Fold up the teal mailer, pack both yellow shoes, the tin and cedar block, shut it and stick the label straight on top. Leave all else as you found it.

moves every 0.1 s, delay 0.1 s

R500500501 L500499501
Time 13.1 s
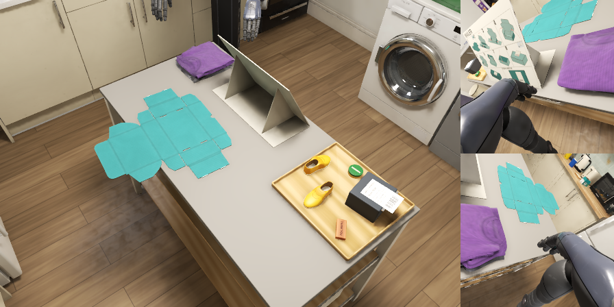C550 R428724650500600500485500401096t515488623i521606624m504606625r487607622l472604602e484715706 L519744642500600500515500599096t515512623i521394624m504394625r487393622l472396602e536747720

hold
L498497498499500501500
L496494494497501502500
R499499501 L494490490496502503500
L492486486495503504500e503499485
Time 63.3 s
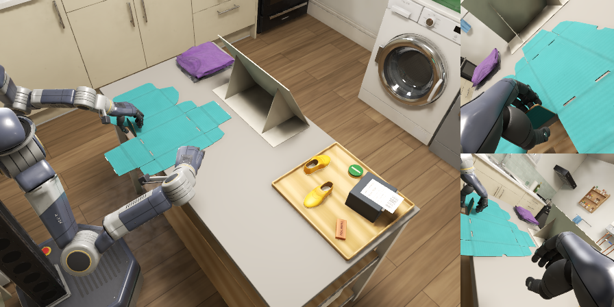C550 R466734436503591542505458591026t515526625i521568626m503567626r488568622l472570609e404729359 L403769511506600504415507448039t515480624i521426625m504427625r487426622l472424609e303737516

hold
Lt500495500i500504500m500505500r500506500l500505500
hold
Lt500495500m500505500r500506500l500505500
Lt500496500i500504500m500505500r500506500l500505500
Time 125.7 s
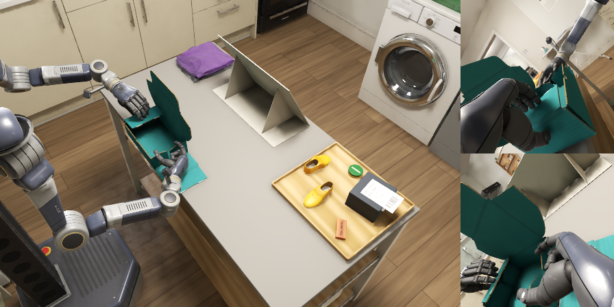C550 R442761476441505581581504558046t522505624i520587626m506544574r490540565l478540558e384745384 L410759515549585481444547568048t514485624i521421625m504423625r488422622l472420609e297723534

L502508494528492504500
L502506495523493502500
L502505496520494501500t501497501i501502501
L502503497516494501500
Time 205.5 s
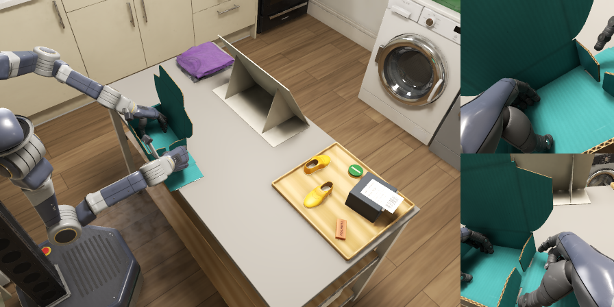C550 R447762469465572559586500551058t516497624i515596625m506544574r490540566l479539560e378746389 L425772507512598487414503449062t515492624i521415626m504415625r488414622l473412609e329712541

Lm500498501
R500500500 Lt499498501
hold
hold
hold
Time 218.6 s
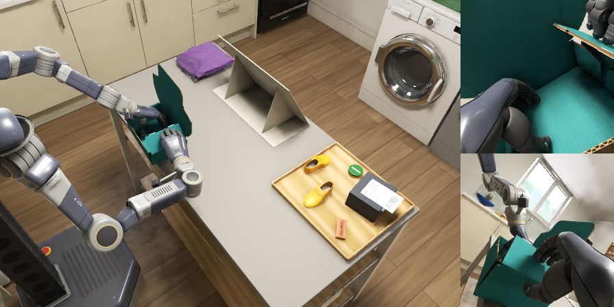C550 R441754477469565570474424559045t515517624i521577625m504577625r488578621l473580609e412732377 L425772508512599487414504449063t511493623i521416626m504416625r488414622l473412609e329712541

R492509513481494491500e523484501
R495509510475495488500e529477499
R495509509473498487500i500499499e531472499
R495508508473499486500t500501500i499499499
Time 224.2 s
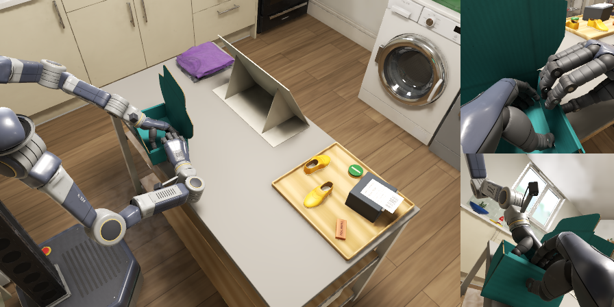C550 R441759477461556573483418554025t514525624i521564625m504566624r488568621l472565609e412733380 L440770485527585455413501451062t519491624i522414625m504415626r488415622l473412609e333720532

R498496499502500501500 Lt501500500
R499497499
R499499499i500499500m500499500l500499500 Lt500501500i501502501
R499501499498499499500 L499504497t499501500
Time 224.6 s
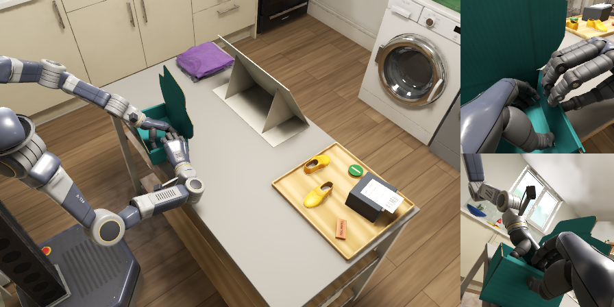C550 R441758477461555574484417553022t515528624i521564625m504566624r488568621l472565609e412733380 L440770485527585454413501451061t519490624i522413625m504415626r488415622l473412609e333720532

R499503500496499499500t501506499 L500504496t498501500r497497500
R499504500495499498500i500499500 L500504494t497501500i501503500
R499504500494499497500l501499500 L501504493t497501500
R498505501493499497500i500499500m500499500 L501504493r498498501
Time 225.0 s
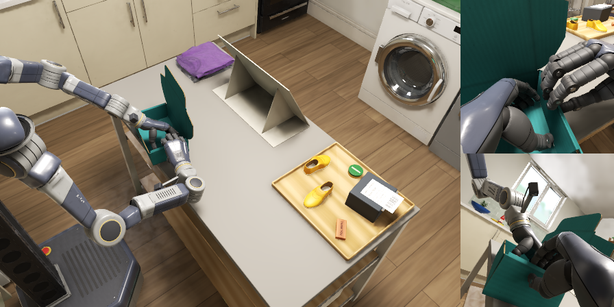C550 R441760476462561570480421558016t515534623i521563625m504565624r488568621l472564609e413732379 L440770484527585455413501451062t515491624i521414626m504415626r487414621l473412609e334721532

R498506501494500497500t500501500 L501504492t499501500
R498506502495500498500 L501504492
R498506502495499498500 Lt501500500
R497506502496499499500l499499500 L500504493t502500500i502502500
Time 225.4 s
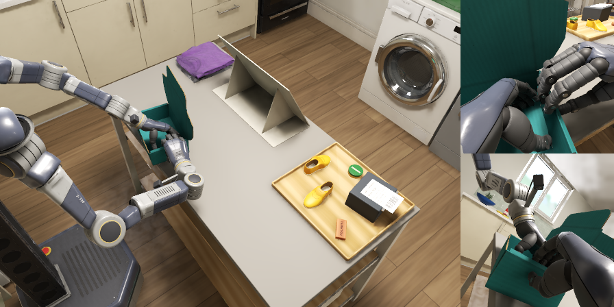C550 R442761476465567565477426564014t516535622i521563625m504565625r488568621l473564609e414732378 L441770484527585455413501451062t513492624i521415626m504415626r486413622l473412609e335721531

R497507503497499500500i500498499m500499500 Lr500499501
R497507502497499500500l499498500
Rl499500500 Lt503500501
Rt500501500i500498500r500499500
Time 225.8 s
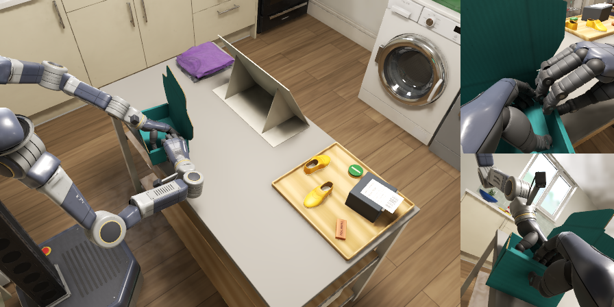C550 R442761476466569564476428565014t516535622i521563624m504564625r488568621l473564609e414731378 L441770483527585455413501451062t514492624i521415625m504415626r487413622l473412609e335721531

Rt500502500i500497500m500499500 Lt503500500
R497506502t500503500m500498500 Lr500501500
R497503503500500501500t500502500m500499500 L499504495499502501500
R498496503504502501500t500500499i500500499l500499500 L499504495499505501500t503500500i501501500
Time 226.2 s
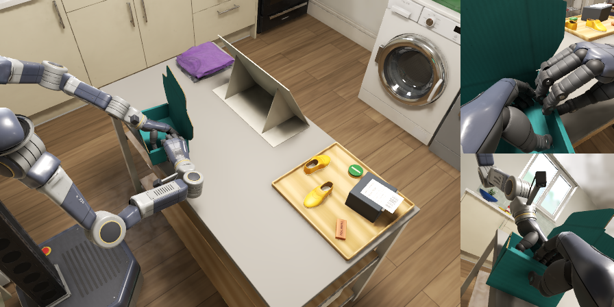C550 R442761476466569564476428565013t516536623i521563625m504564625r488568622l473565609e413732378 L441770483526585455413502451062t515492624i521415625m504415626r487413622l473412609e335721531

R498489504508503501500t500500499i500501500m500501500r500501500l500501500e494504500 L499503495498506501500e506489507
R499488503511502501500t500502499i500501500r500499500l500501500 L499503495498505501500r500501501
R500490501511501500500m500501500r500498500 L498503495
R500493501509500500500 L498503494r499501501
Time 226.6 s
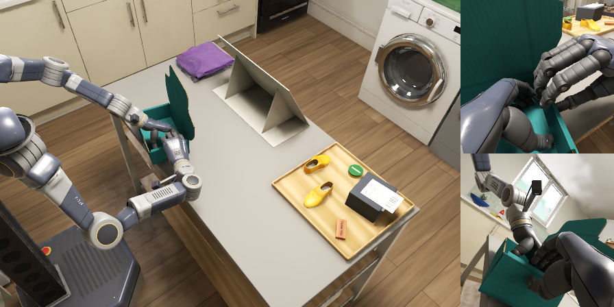C550 R442757477468559574479419555022t516527624i521563625m504565625r488567621l473565609e410734378 L441770483524585454410501456062t516492624i521415625m504415626r488414622l473412609e336718533

R499494501506499500500t500509498m500499500 Lt499500500
Rt500511498
R498498502502500500500t500513497 L498503495
Rt500515497
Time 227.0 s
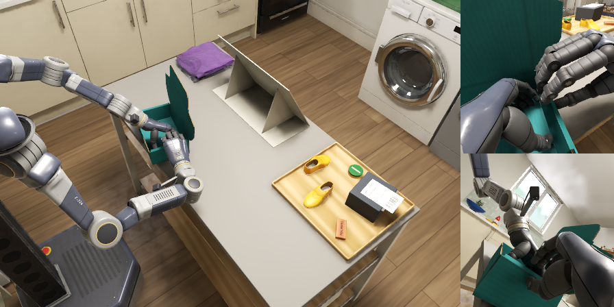C550 R443756477468555577479417551022t516527624i521563625m504564625r488566621l473565609e410734379 L441770483524585454410501456062t516492624i521415625m504415626r488414622l473412609e336718533

Rt500516496
R498498502t499503499i500497500m500496500r500495500l499496500
R498498502501502500500t499500500 L498504496i502501500
R499498501502503500500t499499500m500496500r500495500 L498504498
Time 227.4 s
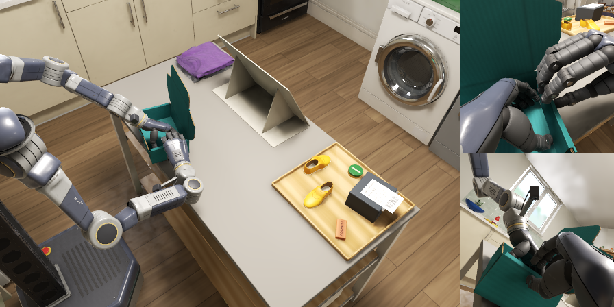C550 R443756477469555578480416551020t516527624i521561625m504561625r488562622l473562609e409735379 L441770483524585454410501456062t515492624i521415625m504415626r488414622l473412609e336718533

R499499499i500497500m500496500r500495500l500496500 L497503499499500501500r498502500
Ri500497501m500496501r500495500 L497502499499499500500r498502500
R500501499i500497501m500497500 L498502499499498500500i502501500
Rt500503500i500501500m499500500r500496500l500497500 L498502499499498501500
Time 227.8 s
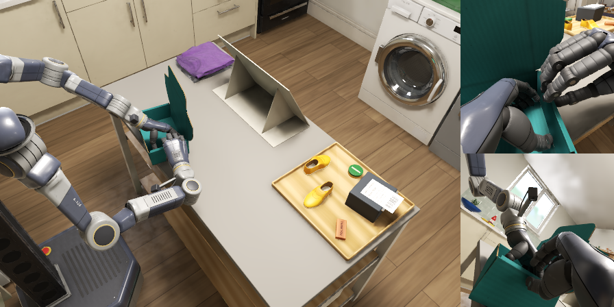C550 R443756476470554579481416550016t515527624i521558626m504557626r488557622l473558609e408735379 L441770483525585454411502454062t515492624i522415625m504415626r488414622l473412609e335719533

R499501498t500509499i500498499m500500499
R499501498t500508498m500500499
R499501499t500508498i500497499m500498499r500498500l500498500
R499501499t500506499i500497500m500497500r500498500l500498500 Lr498502500
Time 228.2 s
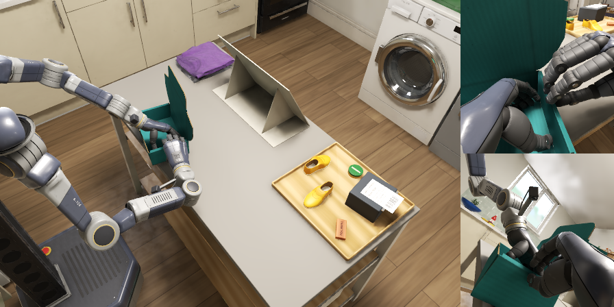C550 R443757476470554579481416550008t515534623i521557625m504556624r488554622l473556609e408735379 L441770483525585454411501454062t515492624i522415625m504415626r488414622l473412609e335719532

R499503499498500500500i500498499m500498500r500498500 Li500500501
R500506499496500499500m500498500l500498500
R500506499495500498500t500503500i500498500m500498500r500498500l500498500 L498502498
R499506500493500497500t500501500i500497500m500496499 L499502497
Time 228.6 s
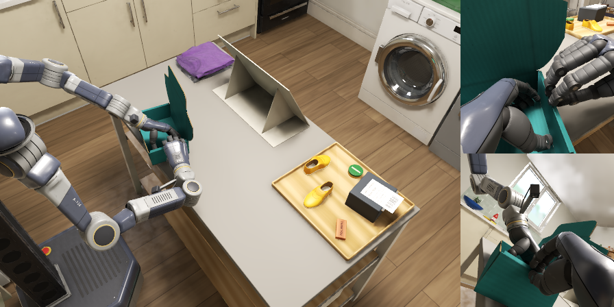C550 R443758475471557577479418553003t515538623i521556625m504556625r488552622l473553609e408735378 L441770483526585454411501454062t515492624i522415626m504415626r487414621l473412609e335719532

R499508501492501497500t500501500m500496499 L500503496
R499510502492501498500r500499500 L501503494
R499512502492500498500 L501503494i500500499r500502501
R499512502493500498500 L501503496
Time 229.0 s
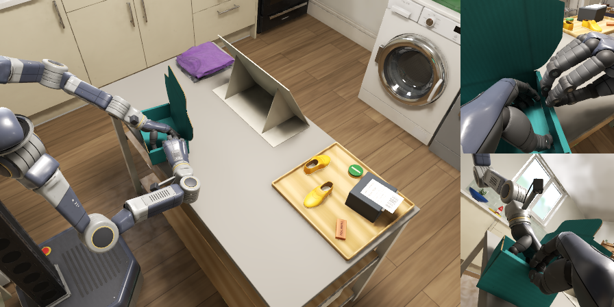C550 R443758475474565572476424560004t515539623i521557626m504558626r487552622l473553609e409734376 L441770482526585454412501453062t514492624i521415626m504415626r486414621l473412609e336720531

hold
R501501500501500501500 L500501501500500500500r500502501
Lr500501501
Rt500502499m500497498r500506500l500503500 Lr500501500
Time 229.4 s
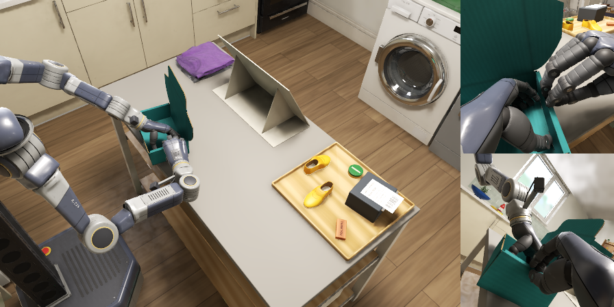C550 R444758475474564572476423560002t515539623i521554625m504556626r488550622l473553609e409734376 L441770482526585455412502453062t514492624i521415625m504415626r487417622l473412609e336720531

Rt500503499i499496499m500494499r500499500l500498500 Lr500499500
Rt501504499 Lt502500500r500498500
R500506501497500499500t501504499i499495498m501494498r500495500 L500501498499500501500t502500500
R499515502492500498500t500497502i500503500m501500499r500504500l500503500 L501502495498500502500r500498500
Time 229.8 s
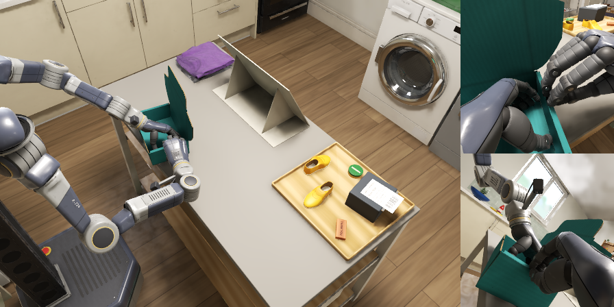C550 R444758475474565571476424561000t516542622i520553625m504556626r488550622l473551609e409734376 L441770482526585454412501453062t515491624i521415625m504415626r488416622l473412609e336720531

R499520502488501497500r500507500l500506500 L501502494
R499520503489500498500i501502501m500498499r500505500 L501502494498501501500
R498519504492500499500m500494499r500504500l500504500 L501502495
Ri500497500m500492498 Lt504501501i501501501
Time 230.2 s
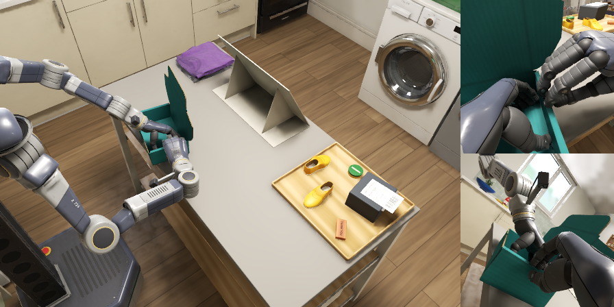C550 R444759474477572565474431568008t515538624i521560626m504562626r488556622l473557609e410733375 L441770481525585454412500453062t513491624i520414625m504415626r488414621l473412609e337719531

Ri500495499m500490498 Lt505501501
Rm500489498 Li502501501
Ri500494498m500488497r500499500 Lt506502500
Ri499493498m500487496r500499500
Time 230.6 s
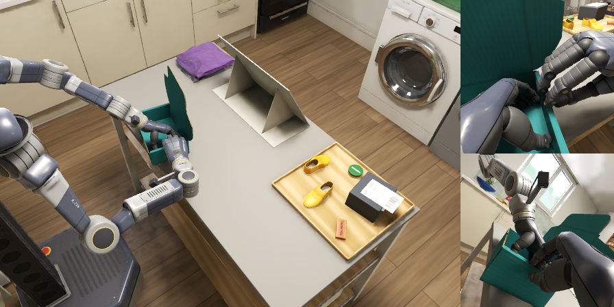C550 R444759474476572565474431568008t515538624i521559626m504562627r488557622l473558609e410733375 L441770481525585454412500453061t513490625i520414626m504415626r488414621l473412609e337719531

Rm500486496 Lt507502500r499499501
R498513503t500491500i500503499m500496497r500508500l500508500 L499499499499502501500i503501500
R499502502t500487500i500509499m500500497r500517501e504496497 L496491508500504501500t507503500
R499492502495500499500i500510499m500502497r500513500l500509500e507493493 L492482518502506502500r498500500
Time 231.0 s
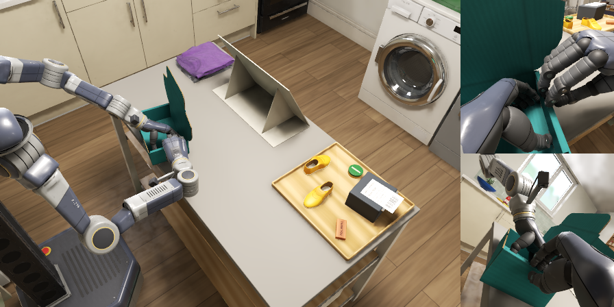C550 R444759475476574563474432569015t515532624i521560624m504561625r487563622l473564609e411732374 L440769483523585453410500455062t518492625i522415626m504415626r487413622l473412609e336718533

R498482502493500498500i500510500m500503498r500506500l500507500 L488476525504505502500t500501500i500500499r500501499
R496479502489501496500i500504501m500506501 L485471528505503502500t496499500i498500500e491470523
R495483504484501494500i500501501m500506502r500499500 L483469530507502503500e491468522
R495488505482501494500 L483470530508504503500t497499500e490467521
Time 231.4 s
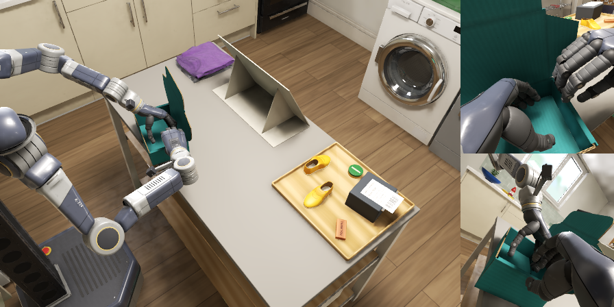C550 R443752476481584551471446579028t515525624i521569625m504566624r487569622l473570609e417726370 L435757495518590459408500460063t517493625i521415626m504415626r487414621l473412609e332705543

R496493505484501494500i500499500 L485476527508508501500e489468518
R497496504486501495500 L488483524508515499500e488469516
R497498503489501496500 L489491520507523497500
R498499502491501497500 L490495518507527496500e491474510
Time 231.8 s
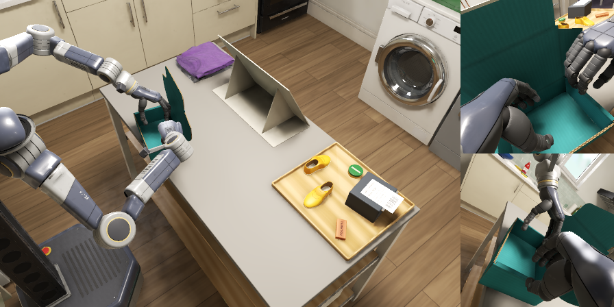C550 R443751477489594531469467589029t515525624i521569625m504568625r487569622l473571609e426717370 L429750506510594467402504481062t516492625i521415626m504415626r487414621l473412609e326692550

R498500502492501497500 L491495516507527495500
R497500502492501497500 L491496515506527495500
R497500502491500497500 L491496515506528495500
R498500502491500497500 L490497516507529494500
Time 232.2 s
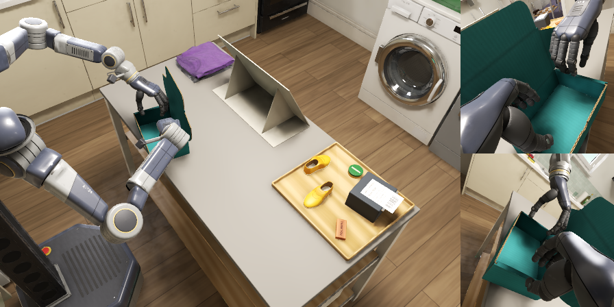C550 R442751477493598519469480593029t515525624i521569625m504568625r487569622l473571609e431712372 L425748513505596474403511522062t516492625i521415626m504415626r487414621l473412609e322692551

R498501502492501497500 L490498516507530494500
R498501501494501497500 L491500516507530494500e510508495
R499501500496500499500 L494504517508530495500e517503495
R499502499 L495508518508530495500e522501494
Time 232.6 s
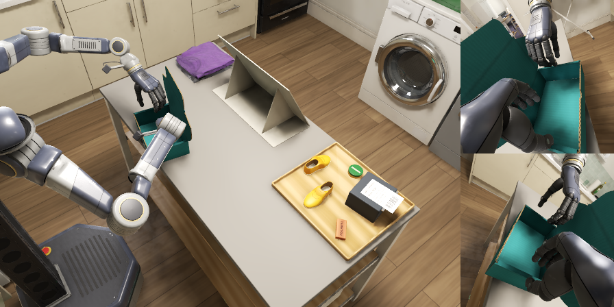C550 R442752478497600509469490595029t515525624i521569625m504568625r487569622l473571609e435707375 L421748521503598482424514563062t516492625i521415626m504415626r487414621l473412609e325697549

R499502499500500500500 L495510518507530495500e524500493
L496509516506527495500e523498493
R499501500 L497505509504516497500
hold
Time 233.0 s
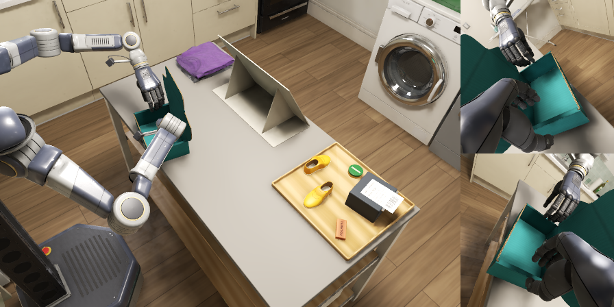C550 R442752478497600509469490595029t515525624i521569625m504568625r487569622l473571609e434708375 L420752528504599489452512587062t516492625i521415626m504415626r487414621l473412609e333696547

hold
hold
hold
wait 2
R499499499
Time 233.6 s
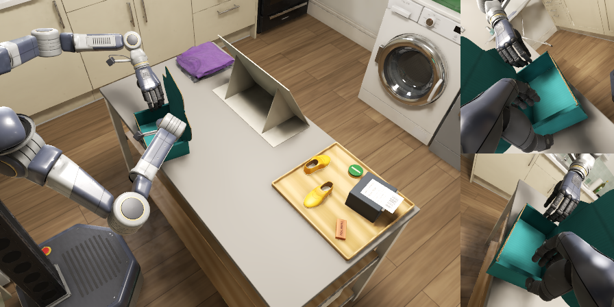C550 R442752478497600509469490595029t515525624i521569625m504568625r487569622l473571609e434708375 L420752528504599490452511587062t516492625i521415626m504415626r487414621l473412609e333696547

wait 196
R500511500 L500511500501500499500
R501523500501499500500 L500523500
R501527499e494511503 L501528500
R501524499 L501525500501500500500
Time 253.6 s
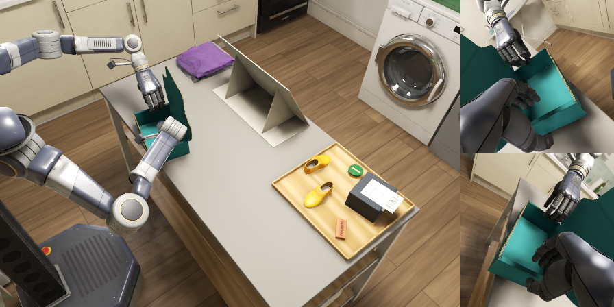C550 R442759478496599510468490594029t515525624i521569625m504568625r487569622l473571609e432711375 L420759528505599490452511587062t516492625i521415626m504415626r487414621l473412609e334700545

R501515499 L500515499
L499505500
hold
hold
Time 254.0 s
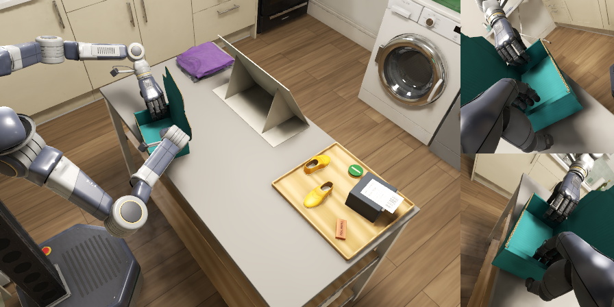C550 R443764478497599510468490594029t515525624i521569625m504568625r487569622l473571609e431713376 L421765529505600491452510587062t516492625i521415626m504415626r487414621l473412609e335702544

L499499499
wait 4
Rt500504500i500495500m500495500r500495500l500495500 Lt499496500i500503500m500505500r500505500l500505500
hold
Rt500504500i500495500r500495500 Lt500496500i500504500m500505500r500505500l500505500
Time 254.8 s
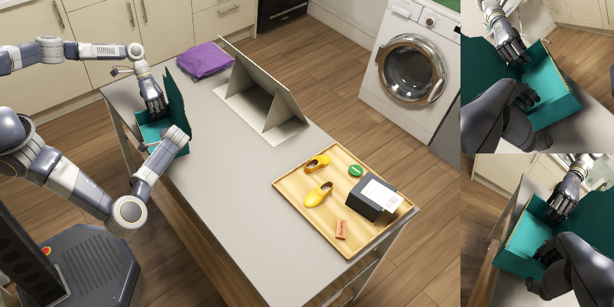C550 R443764478497599510468490594023t515528624i521565625m504565625r487566622l473567609e431713376 L421764529505600491452510587057t515490625i521417626m504418626r487418621l473416609e335702544

Rt500504500i500495500m500495500r500495500l500496500 Lt500496500i500504500m500505500r500505500l500505500
Ri500495500m500495500r500495500l499496500 Lt500496500i500504500m500506500r500505500l500505500
Rt499503500i500495500m500495500r500495500l499496500 Lt500496500i500505500m500506500r500505500l500505500
Rt499504500i500495500m500495500r500495500l500496500 Lt500496500i500506500m500506500r500505500l500505500
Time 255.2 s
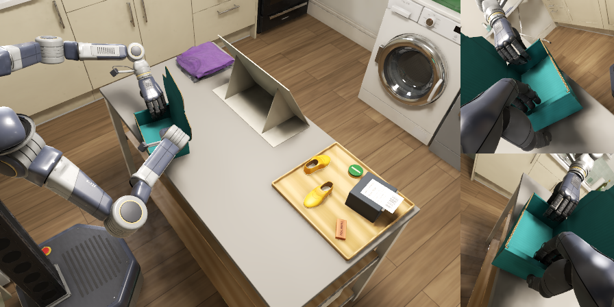C550 R443764478497599510468490594013t515531624i521559625m504559625r487560622l472562609e431713376 L421764529505600491452510587047t515485625i521422626m504425626r487423621l473422609e335702544

Ri500495500m500495500r500494500l500495500 Lt500496500i500506500m500506500r500505500l500505500
Rt500504500i500495500m500495500r500499500l500495500 Lt500495500i500506500m500506500r500505500l500505500
Rt500499500i500494500m501500500l500495500 Lt500495500i500507500m500506500r500505500l500505500
Rt501504499i500499499m501499499r500498499l501500500 Lt500495500i500507500m500506500r500505500l500505500
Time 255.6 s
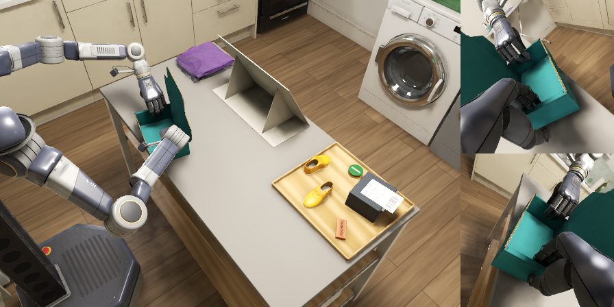C550 R443764478497599510468490594008t515532625i521554626m504555626r487557622l472558609e431713376 L421764529505600491452510587034t515480625i521430626m504432626r487429621l473428609e335702544

Rt501513496i500495497m500497498l501499500 Lt500495500i500507500m500506500r500505500l500505500
Rt502522493i499492496m500494498r500497499 Lt500494500i500507500m500506500r500505500l500505500
Rt502524491i499489495m500494497r501497499 Lt500494500i500507500m500501500r500505500l500505500
Rr501496499 Lt500494499i500507499m500500499r500505500l499500500
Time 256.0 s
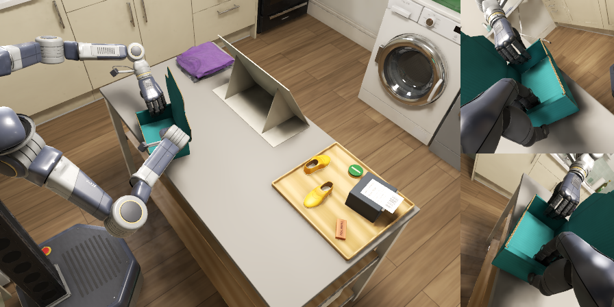C550 R443764478497599510468490594005t515535624i521554625m504555625r487557622l472558610e431713376 L421764528505599491453510587021t515474625i521438626m504438626r487435622l473434609e335702544

Rm501493497l500498499 Lt500494499i500507499r500505500l500499500
Rr500496498 Lt500495500i500502500r500499500
Rr500495498 Lr500499500
Lt500497500i500501499
